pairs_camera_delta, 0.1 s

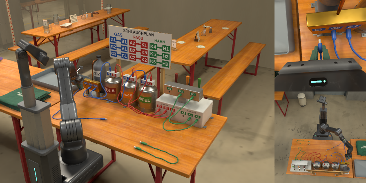R -446 -31 2394, 23 66 72, 85 22 -47, 14. Base. Camera 1099, -1 -90 -43

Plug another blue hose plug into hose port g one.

position x=+7 y=-3 z=+8 grip=-14 | base forward=+0 left=+0 turn_left=+0.0
